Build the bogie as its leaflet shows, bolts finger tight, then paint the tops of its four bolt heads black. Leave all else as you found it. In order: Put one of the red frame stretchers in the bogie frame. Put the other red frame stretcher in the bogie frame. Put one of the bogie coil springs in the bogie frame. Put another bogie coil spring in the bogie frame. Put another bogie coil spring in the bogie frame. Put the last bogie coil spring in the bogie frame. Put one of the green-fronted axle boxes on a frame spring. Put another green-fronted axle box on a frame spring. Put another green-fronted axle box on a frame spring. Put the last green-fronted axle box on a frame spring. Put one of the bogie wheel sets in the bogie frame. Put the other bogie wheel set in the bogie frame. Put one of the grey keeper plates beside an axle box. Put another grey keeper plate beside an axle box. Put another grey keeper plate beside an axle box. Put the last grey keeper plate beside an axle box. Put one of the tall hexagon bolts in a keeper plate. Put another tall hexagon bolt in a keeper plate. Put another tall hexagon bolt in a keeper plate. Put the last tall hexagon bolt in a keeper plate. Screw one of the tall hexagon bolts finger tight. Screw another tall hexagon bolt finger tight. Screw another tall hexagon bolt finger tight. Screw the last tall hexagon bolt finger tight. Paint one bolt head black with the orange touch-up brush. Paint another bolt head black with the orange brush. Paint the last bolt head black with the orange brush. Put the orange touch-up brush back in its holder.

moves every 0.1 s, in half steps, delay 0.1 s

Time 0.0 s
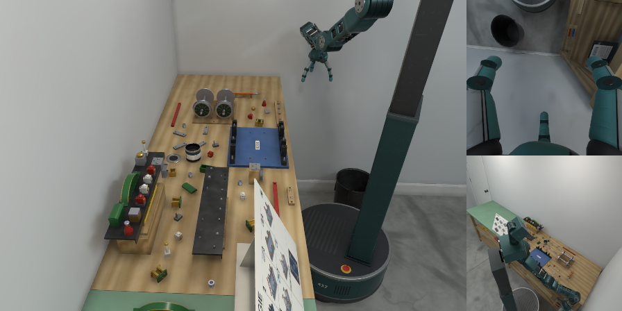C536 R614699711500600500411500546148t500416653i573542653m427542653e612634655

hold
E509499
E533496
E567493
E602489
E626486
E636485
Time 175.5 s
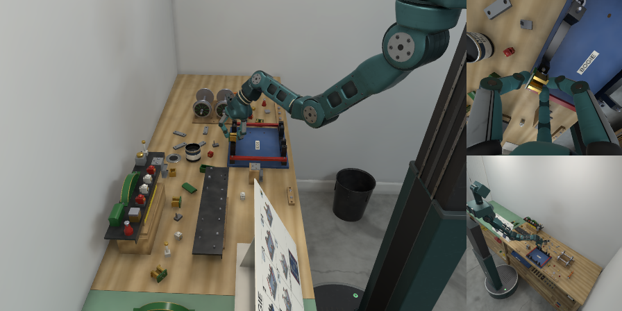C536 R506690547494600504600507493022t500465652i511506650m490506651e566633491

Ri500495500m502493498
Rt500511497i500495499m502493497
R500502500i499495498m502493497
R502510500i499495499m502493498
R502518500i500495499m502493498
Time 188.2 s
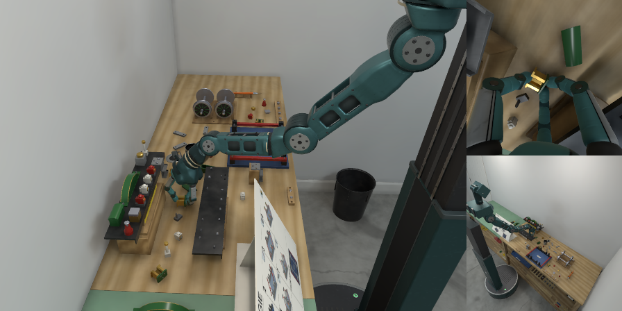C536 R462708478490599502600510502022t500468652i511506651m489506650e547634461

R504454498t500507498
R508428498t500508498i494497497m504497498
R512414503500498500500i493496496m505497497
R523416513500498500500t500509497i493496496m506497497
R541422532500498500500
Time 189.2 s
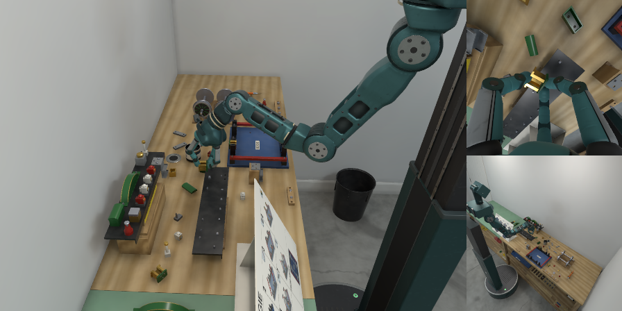C536 R484680492490599502599510505018t500467653i509505650m491505649e562642463

R597500574
R597500574
R597500574500502498500
R597500574500504498500
R594500578500504498500
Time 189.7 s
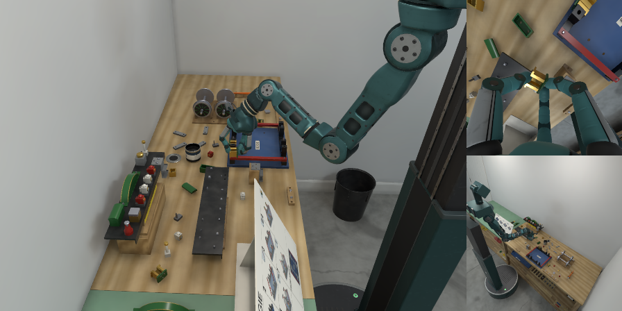C536 R511680513489599503599510504018t500467653i508505650m492505649e578647468

R590500580500504498500
R590500582500506500500
R592500580500508500500
R593498576500506500500
R597498572500506498500
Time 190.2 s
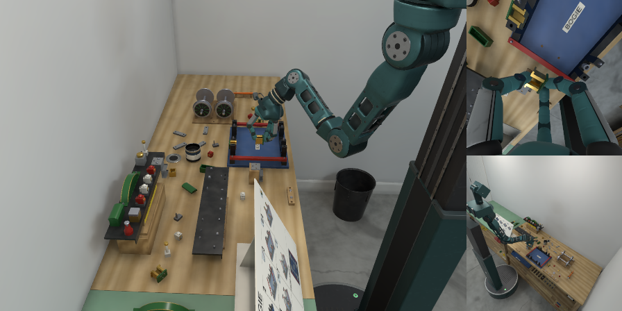C536 R532680531489599503599511500018t500467653i508505650m492505649e584647473

R601504566500506498500
R597512556500506498500
R566528535500504500500
R531538515
R506530502
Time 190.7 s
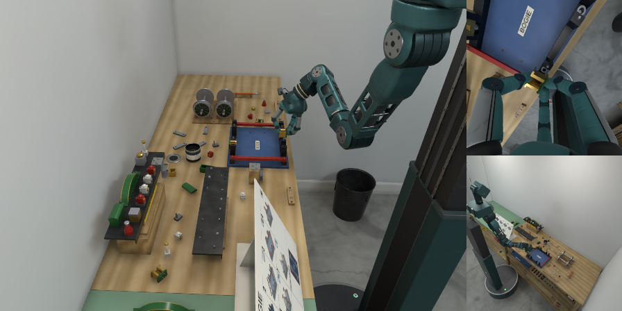C536 R554684545489599503599511495018t500467653i508505650m492505649e591645480

R500512500
hold
hold
R502504500
R504512498502500498500
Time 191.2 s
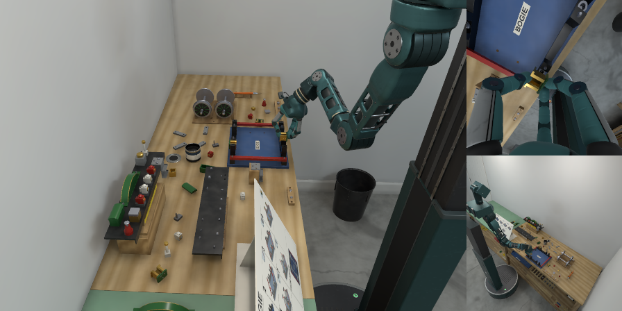C536 R554687545490599503599510496018t500467653i508505650m492505649e591646479

R506516498504500498500
R504514498
R504508498
hold
hold
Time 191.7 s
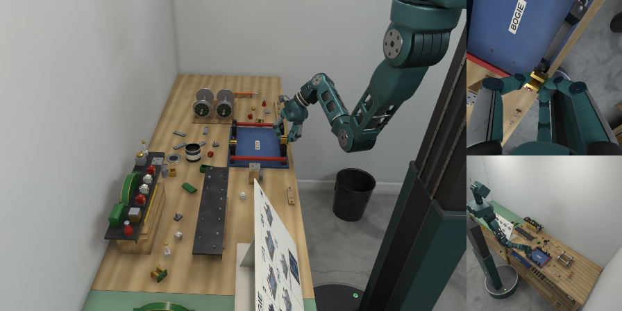C536 R555690545491599505599509496018t500467653i508505650m492505649e592646477

hold
R500500500502498500500
R500502500
R500508500
R500514500
R502518500
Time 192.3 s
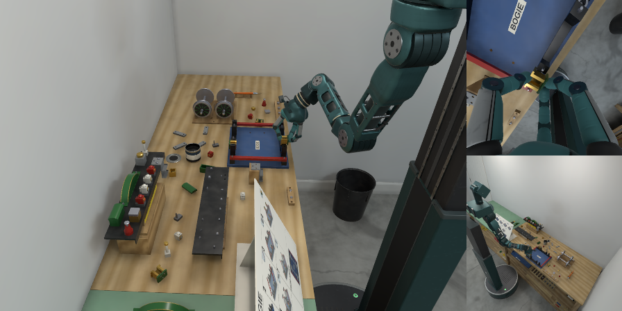C536 R555692545491599506600509497018t500467653i508505650m492505649e592646477

R502520500
R500520502500500502500
R498518502
R500514500
R500512500
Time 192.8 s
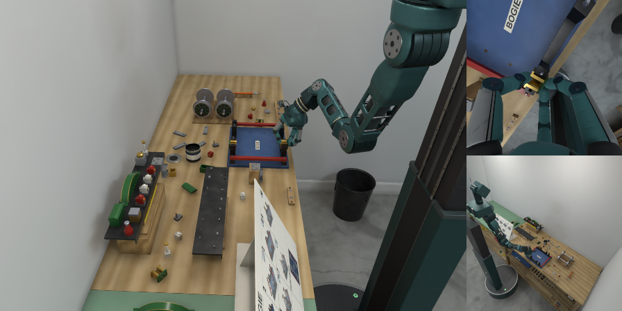C536 R555696545490599506599510497018t500467652i508505650m492505649e592647477

hold
hold
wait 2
Ri495497497
Rt500506498i503502499m496502501
Rt500500499i516509502m484509503
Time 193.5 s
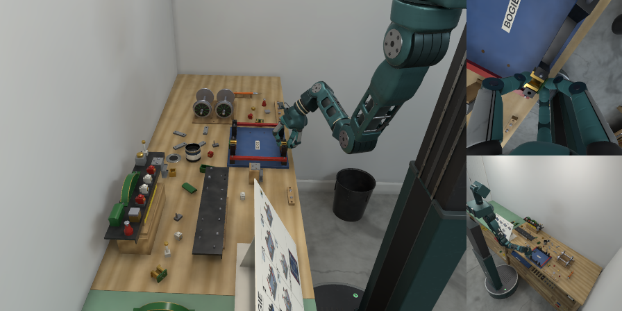C536 R555698545490599506599510497019t500467652i509505650m491505649e592647476

Rt500496500i523513502m477513503
Rt500495500i522512502m480512502
Rt500496500i512507501m488507501
hold
R500502500
